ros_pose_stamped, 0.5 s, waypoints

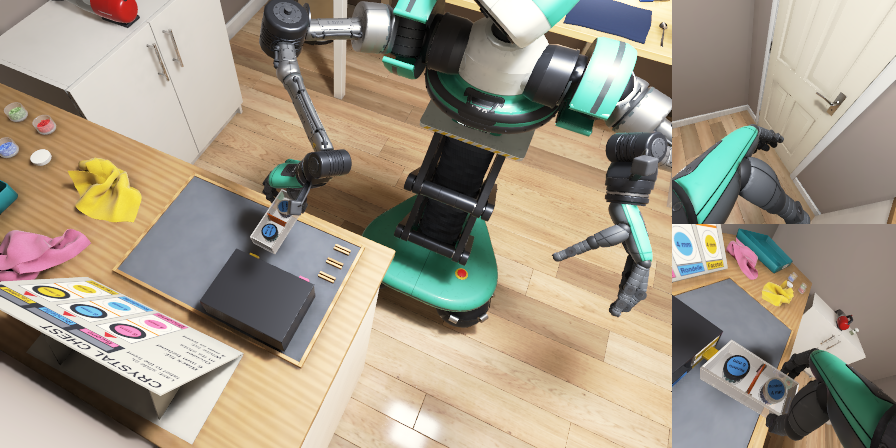R 484 -307 117, -5 -2 -100, -3 -100 2, 53, tips 15 12 124, 24 80 125, 6 80 125, -10 43 56, -22 42 51. L 499 280 294, 66 -37 -65, -36 -92 17, 96, tips 15 12 123, 21 -106 124, 4 -106 125, -13 -107 122, -28 -104 102. Base. Camera 963 56 976, -47 -24 -85, -45 89 0
right_pose: {position: {x: 0.4839, y: -0.3070, z: 0.1165}, orientation: {x: 1.000, y: -0.013, z: -0.023, w: 0.009}}
right_gripper: {position: 0.0529}
right_thumb: {thumb_x: 0.0152, thumb_y: 0.0123, thumb_z: 0.1245}
right_index: {index_x: 0.0235, index_y: 0.0803, index_z: 0.1254}
right_middle: {middle_x: 0.0064, middle_y: 0.0800, middle_z: 0.1250}
right_ring: {ring_x: -0.0102, ring_y: 0.0433, ring_z: 0.0555}
right_little: {little_x: -0.0221, little_y: 0.0422, little_z: 0.0507}
left_pose: {position: {x: 0.4993, y: 0.2799, z: 0.2938}, orientation: {x: 0.899, y: -0.133, z: 0.390, w: 0.150}}
left_gripper: {position: 0.0960}
left_thumb: {thumb_x: 0.0151, thumb_y: 0.0120, thumb_z: 0.1231}
left_index: {index_x: 0.0211, index_y: -0.1057, index_z: 0.1242}
left_middle: {middle_x: 0.0040, middle_y: -0.1062, middle_z: 0.1253}
left_ring: {ring_x: -0.0126, ring_y: -0.1069, ring_z: 0.1215}
left_little: {little_x: -0.0281, little_y: -0.1044, little_z: 0.1022}
base: {forward: 0.0000, left: 0.0000, turn_left: 0.000}

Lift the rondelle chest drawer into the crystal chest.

right_pose: {position: {x: 0.4939, y: -0.2639, z: 0.0758}, orientation: {x: 0.999, y: -0.035, z: -0.029, w: 0.006}}
right_gripper: {position: 0.0381}
right_thumb: {thumb_x: 0.0162, thumb_y: 0.0311, thumb_z: 0.1217}
right_index: {index_x: 0.0227, index_y: 0.0710, index_z: 0.1245}
right_middle: {middle_x: 0.0063, middle_y: 0.0709, middle_z: 0.1233}
right_ring: {ring_x: -0.0103, ring_y: 0.0436, ring_z: 0.0554}
right_little: {little_x: -0.0215, little_y: 0.0417, little_z: 0.0512}
left_pose: {position: {x: 0.4992, y: 0.2801, z: 0.2939}, orientation: {x: 0.898, y: -0.133, z: 0.390, w: 0.151}}
base: {forward: 0.0000, left: 0.0001, turn_left: 0.000}
